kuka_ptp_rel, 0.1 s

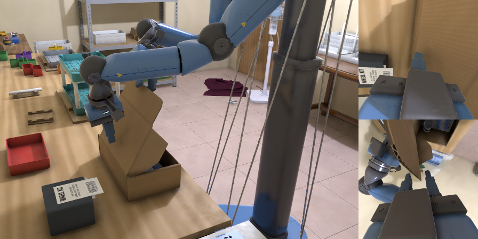R joints -8 -7 116 46 -79 86, 455 -6 284, 32 76 -57, -86 -3 -51, 36. L joints -16 36 48 13 -91 -73, 578 22 148, -17 -18 -97, -99 0 17, 0. Torso joints 798. Base. Camera 787 903 617, -40 -82 -42, -90 43 2

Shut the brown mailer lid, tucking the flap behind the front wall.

R: PTP_REL {A1 -0.04, A2 0.32, A3 -1.29, A4 0.14, A5 0.71, A6 -0.70}
L: PTP_REL {A1 -0.05, A2 0.07, A3 -0.58, A4 0.00, A5 0.53, A6 -0.06}
